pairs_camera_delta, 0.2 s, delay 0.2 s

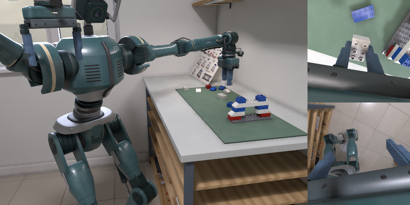R -246 -113 608, 4 95 31, -69 25 -68, 110. L 360 -101 1179, 3 95 31, 31 29 -91, 31. Base. Camera 1266, -4 -95 -31

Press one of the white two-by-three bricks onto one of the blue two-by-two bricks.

R: position x=+0 y=+0 z=+0 | L: position x=+19 y=+26 z=-95 rotation rx=+0.1 ry=+4.6 rz=+1.3 grip=-29 | base forward=+0 left=+0 turn_left=+0.0
